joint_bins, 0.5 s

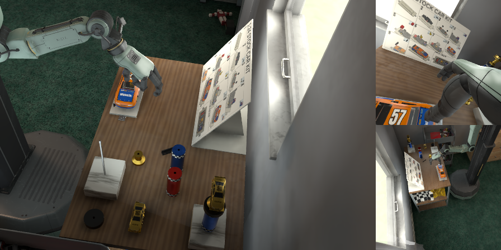R joints -13 -8 120 -12 -77 28, 510 79 901, 1 10 -100, 97 -25 -1, 101, tips 19 -4 148, 30 116 150, 8 116 150, -13 48 80. Torso joints 734. Camera 760 -844 1850, -5 63 -77, 98 18 9

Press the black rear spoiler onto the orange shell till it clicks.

135 128 124 132 136 131 224 128 128 128 128 128 128 128 128 128 128 128 128 128
